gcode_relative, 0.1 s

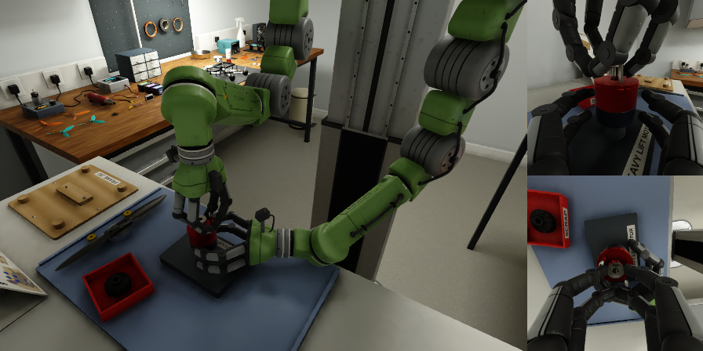R 473 -133 135, 0 -1 -100, -99 12 0, 18, tips 18 -16 146, 18 18 146, -18 6 143, -18 -6 143. L 469 -148 75, 51 -86 0, -86 -51 0, 72, tips 19 44 146, 18 -44 146, -18 -43 147, -18 44 146. Base. Camera 784 212 549, -69 -46 -56, -56 83 0

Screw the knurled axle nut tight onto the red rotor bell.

T1 G91 G1 X2.9 Y-2.2 Z0.0 A0.4 B0.2 C-12.6 S3.4
T2 G91 G1 X0.0 Y0.0 Z0.0 A0.0 B0.0 C0.0 S72.7
